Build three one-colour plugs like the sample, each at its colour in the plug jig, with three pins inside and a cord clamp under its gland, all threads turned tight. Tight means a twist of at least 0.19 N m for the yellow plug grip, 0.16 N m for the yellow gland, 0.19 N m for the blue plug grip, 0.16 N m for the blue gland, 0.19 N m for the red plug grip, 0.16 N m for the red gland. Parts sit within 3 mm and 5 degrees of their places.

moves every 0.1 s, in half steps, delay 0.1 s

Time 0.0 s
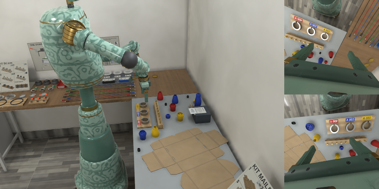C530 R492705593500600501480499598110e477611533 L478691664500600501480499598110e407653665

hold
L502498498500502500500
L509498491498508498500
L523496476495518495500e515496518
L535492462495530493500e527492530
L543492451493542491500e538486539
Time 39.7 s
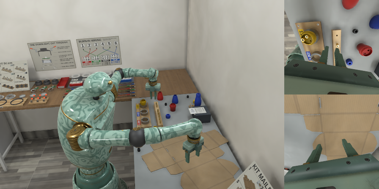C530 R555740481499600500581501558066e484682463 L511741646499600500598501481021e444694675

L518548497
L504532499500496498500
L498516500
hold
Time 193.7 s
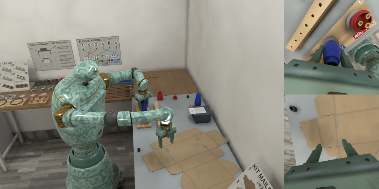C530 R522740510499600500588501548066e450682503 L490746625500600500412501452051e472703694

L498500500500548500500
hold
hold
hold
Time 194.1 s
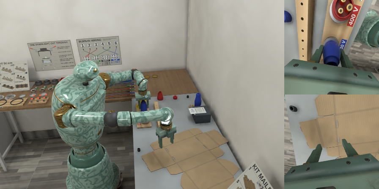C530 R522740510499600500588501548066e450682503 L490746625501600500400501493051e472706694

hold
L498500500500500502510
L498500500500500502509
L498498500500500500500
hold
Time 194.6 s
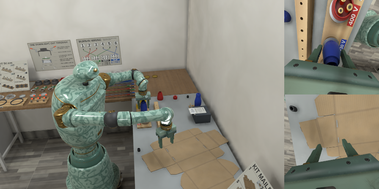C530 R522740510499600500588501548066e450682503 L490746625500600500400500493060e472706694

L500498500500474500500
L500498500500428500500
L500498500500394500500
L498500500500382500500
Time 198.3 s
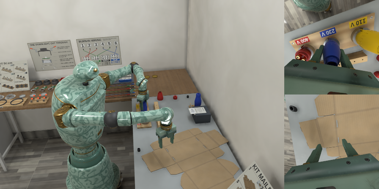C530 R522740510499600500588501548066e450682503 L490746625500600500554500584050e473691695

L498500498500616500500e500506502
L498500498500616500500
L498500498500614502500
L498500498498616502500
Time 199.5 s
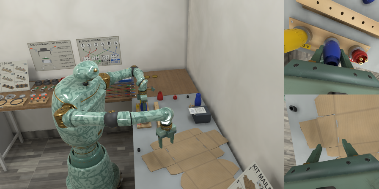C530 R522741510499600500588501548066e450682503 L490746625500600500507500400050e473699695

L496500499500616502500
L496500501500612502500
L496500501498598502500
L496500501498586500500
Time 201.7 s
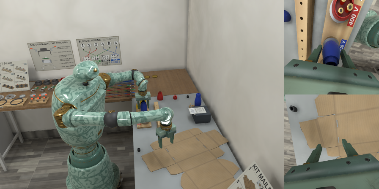C530 R521740510499600500589501546066e449682502 L490746625500600501400500492060e472706694

R462476439500558500500 L498416500
R460472435502570500500 L498412488500498500500
R457472434502576500500 L497420470500492500500
R457472432500576500500 L495446438500484502500
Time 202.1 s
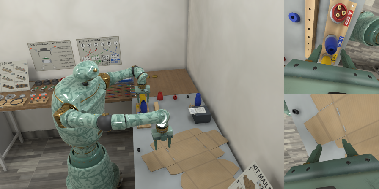C530 R515736498500600500599500511066e443677489 L489731625500600500400500492060e475697692

R459472433500576500500 L490484406500474502500
R459472433500576500500 L486514385502468500500
R457472434502576502500 L485526377500464498500
R459472433502574502500 L485530377500464498500
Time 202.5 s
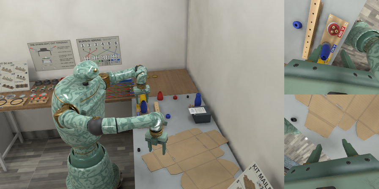C530 R506730484500600500590499456066e434674477 L488726607500600501403500475060e486691675

R460472435500576500500 L485532375498464500500
R463474441498564500500 L487532375498464500500
R468478448500544500500 L487532373498464498500
R479486467500522500500 L487532377498464498500
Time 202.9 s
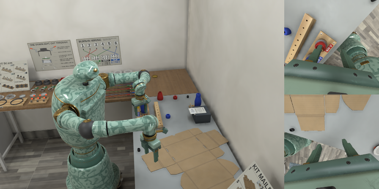C530 R498724470501600500555500417066e425672470 L485732581499600501413500451060e493691650

R489492483 L487534375498464498500
L487534375498464498500
L485532377496466499500
L485536377496466499500
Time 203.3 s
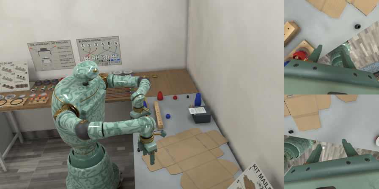C530 R496722465501600500547500412066e423671468 L483739555500600502429501430060e492692625

L486540381498466498500
L489548403498472498500
L492558434496482499500
R498498502 L497548470496492499500
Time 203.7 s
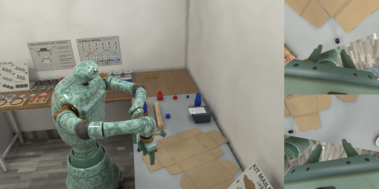C530 R496722465500600500547500412066e423671468 L481747531499600502447501415060e483696602

L498526490
hold
hold
hold
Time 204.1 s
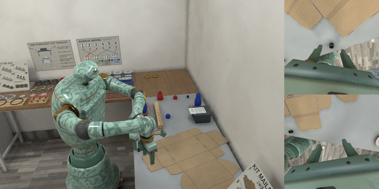C530 R496722466500600500547500412066e423671468 L480754527500600500450500413060e480700599

hold
hold
L500500502
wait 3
L498514500500500500473
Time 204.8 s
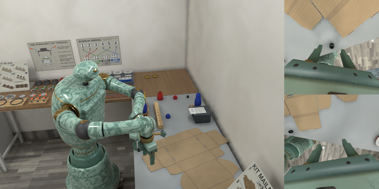C530 R496722465500600500547500412066e423671468 L481754527500600500450500413060e481701599

L500530500
L500534502
L498526502
hold
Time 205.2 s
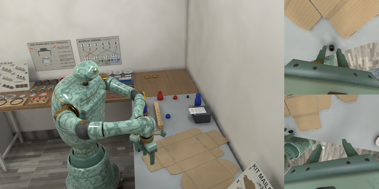C530 R496722465500600500547500412066e423671468 L481759527500600500450500413033e480704599

L498504500
hold
hold
L500498500500500500467
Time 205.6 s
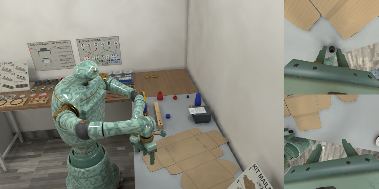C530 R496722465500600500547500412066e423671468 L480761527500600500450500414033e480705599

hold
hold
hold
L498494502
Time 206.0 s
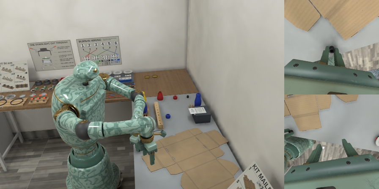C530 R496722465500600500547500412066e423671468 L481761527500600500450500414017e480705599

L499468504500498500500
L502440510500496500500
L503418536500488500500
L506412564502480500500
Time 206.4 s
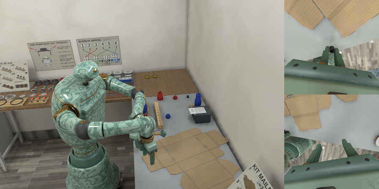C530 R496722465500600500547500412066e423671468 L481752528500600500452500412017e481701600

L506426590502474502500
L508444608502472502500
L508460620502472502500
L509466622502472502500
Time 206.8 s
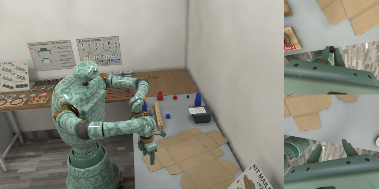C530 R496722465500600500547500412066e423671468 L482738548501600499469499405017e490690616

L509470624502470502500
L509470624502470502500
L511470622502472502500
L511470624502472502500
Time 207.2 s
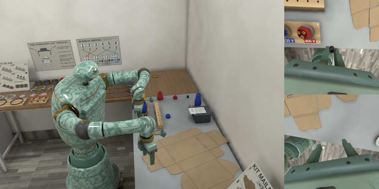C530 R496722465500600500547500412066e423671468 L484732573501600499489499401017e493682641

L509472624502472502500
L509470622502470502500
L509470622504470501500
L509470622502472502500
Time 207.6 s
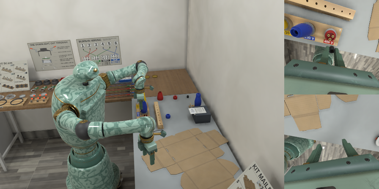C530 R496722466500600500547500412066e423671468 L486726598500600499510499401017e488678667

L508476618502474502500
L508484606502478502500
L506506576502486502500
L503524546
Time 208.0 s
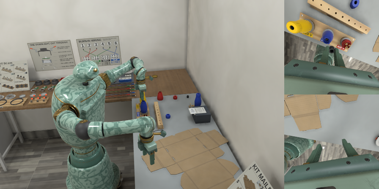C530 R495722466500600500547500412066e423671468 L488722621500600499527499404017e476678690

L501524522502498500500
hold
hold
hold
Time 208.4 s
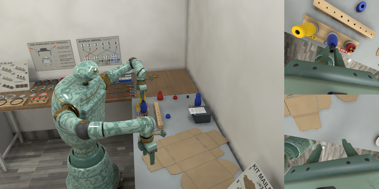C530 R496722466500600500547500412066e423671468 L488725625500600500528500404017e472681695

L502502502
L506506501
L506508501
L504506501
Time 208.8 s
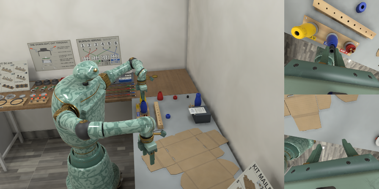C530 R496722466500600500547500412066e423671468 L489726625500600500528500404017e472681695

L502508502
L500514500
L498518500
L498516500
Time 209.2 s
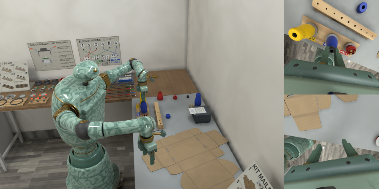C530 R496722466500600500547500412066e423671468 L490729625500600500528500404017e472682695

hold
L498502500
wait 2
L498502502500500500532
hold
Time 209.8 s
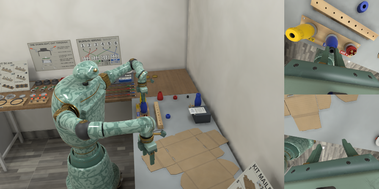C530 R495722465500600500547500412066e423671468 L490730625500600500528500404017e472683695

hold
hold
L502482500500496500500
L504454499500490500500
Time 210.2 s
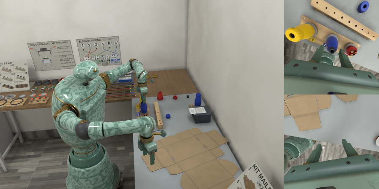C530 R496722466500600500547500412066e423671468 L490731626500600500528500404049e472683695

L517446495500478500500
L541460488502462500500
L562492482502446500500
L574528481500436500500
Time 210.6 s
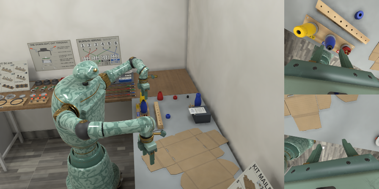C530 R495722466501600500547500412066e423671468 L494722625500600500543500410049e474679693

L578552480500432500500
L578564480500430498500
L576566480500428498500
L574566483500430498500
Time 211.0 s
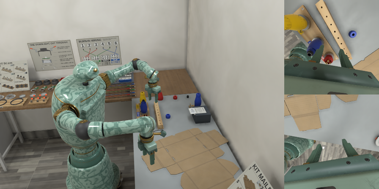C530 R496722466500600500547500412066e423671468 L510731620499600500581501441049e480681685

L574566483500430498500
L574568481500428498500
L568562481500440498500
L558552485499458496500
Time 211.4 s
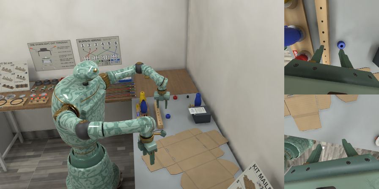C530 R496722466501600500547500412066e423671468 L526744616498600500599502488049e486685676

L539534490499478496500
L516516496
L504504499500498498500
hold
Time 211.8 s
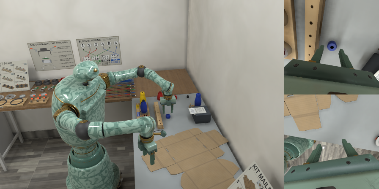C530 R496722466500600500547500412066e423671468 L535752614499600500600501508049e489689669

hold
L500522500
L500544498
L500548498
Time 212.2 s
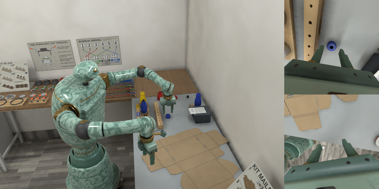C530 R495722466500600500547500412066e423671468 L535754614500600500600500508049e489690669

L500534500
L498518500
L498506500
hold
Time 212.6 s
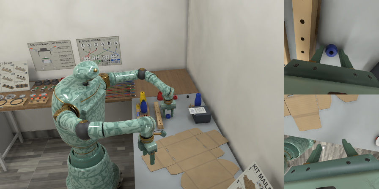C530 R496722466500600500547500412066e423671468 L535762614500600500600500508049e489694668

hold
L498498500500500500460
L498498500500500500460
L500498500500500500463
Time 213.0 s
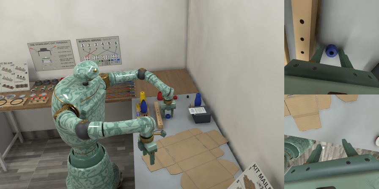C530 R496722466500600500547500412066e423671468 L535762614500600500600500508037e489694668

hold
L498494500
L496470503500492500500
L492440503500480500500e496460511
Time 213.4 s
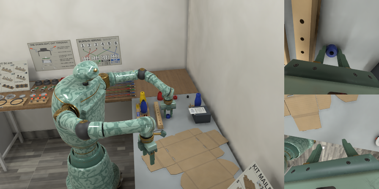C530 R496722466500600500547500412066e423671468 L535762614500600500600500508035e489694668

L481422505500454500500
L467420509500430500500
L454426515500416500500
L444432519500414502500
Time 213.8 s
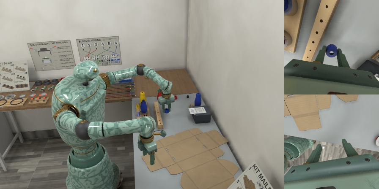C530 R496722465500600500547500412066e423671468 L531748615501600500592499538035e487685672

L434440520500414502500
L430446521500416502500
L429450523500414502500
L427452523501412504500
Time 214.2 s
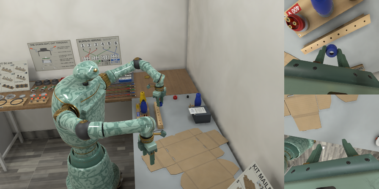C530 R496722466500600500547500412066e423671468 L519735619502600499554500584035e481675681

L426452521501414504500e462454530
L426454521502416502500
L425458524502416502500
L429468523500422502500e465490534
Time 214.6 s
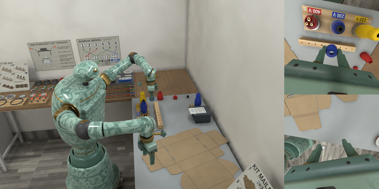C530 R496722465500600500547500412066e423671468 L504725623501600500494500600035e473666688

L446496516500444502500e478510530
L465522511500468502500e490514516
L483522505500484502500e497508507
hold
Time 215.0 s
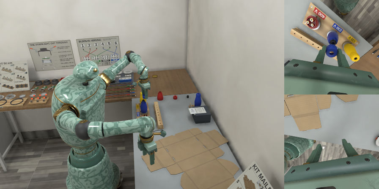C530 R496722466500600500547500412066e423671468 L493724626500600500455500589035e468666694

hold
hold
L491504497
L487506492
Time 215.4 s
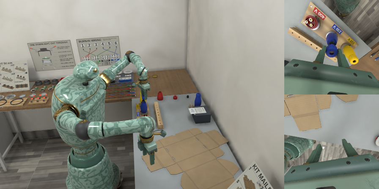C530 R496722466500600500547500412066e423671468 L492725627500600500452500588035e468666694

L487506492
L491506495
L496510499
L498514500
